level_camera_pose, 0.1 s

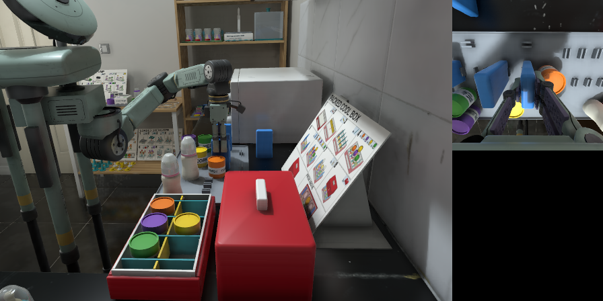R -30 358 1000, -1 100 -1, -6 -1 -100, 20. Base. Camera 451, -1 35 94, 100 3 0
R492590500499600499494499400020 B500500500

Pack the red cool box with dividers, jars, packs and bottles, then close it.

R492582500500600499494499400010
